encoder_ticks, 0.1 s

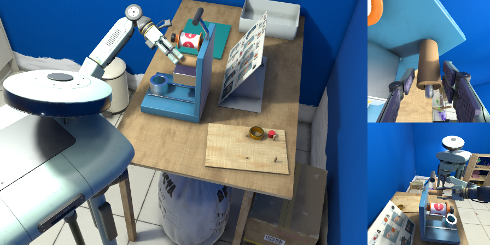R joints -71 95 62 69 27 99 13, 705 152 287, 6 -92 -39, -61 -35 71, 49. Torso joints 615. Base. Camera -166 -694 1196, 51 47 -72, 69 -72 2
1240,3125,2753,2831,2360,3180,2198,49,615,0,0,2048

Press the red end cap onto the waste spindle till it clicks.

1254,3153,2741,2732,2354,3253,2215,42,615,0,0,2048
